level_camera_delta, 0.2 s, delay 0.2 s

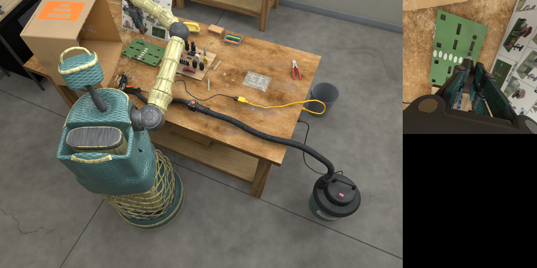R -522 1409 1716, 0 100 -1, 47 1 88, 11. Base. Camera 2486, -5 86 50, 100 6 0

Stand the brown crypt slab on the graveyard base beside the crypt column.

R464506516501500500496 B500500500
